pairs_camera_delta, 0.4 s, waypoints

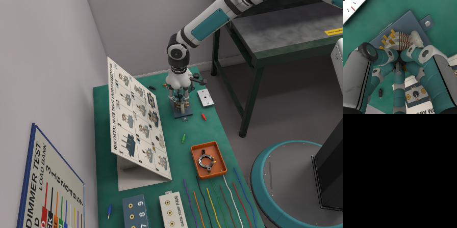R 35 -74 1086, 5 62 78, -98 18 -8, 19, tips 0 -18 145, 15 -5 146, 10 13 146, -11 14 146, -17 -5 147. Camera 884, -7 -62 -78

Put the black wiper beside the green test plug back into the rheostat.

position x=-1 y=-3 z=-3 grip=+17 thumb thumb_x=+0 thumb_y=-10 thumb_z=+1 index index_x=+7 index_y=-2 index_z=+0 middle middle_x=+4 middle_y=+6 middle_z=+0 ring ring_x=-4 ring_y=+7 ring_z=+0 little little_x=-5 little_y=-2 little_z=+0
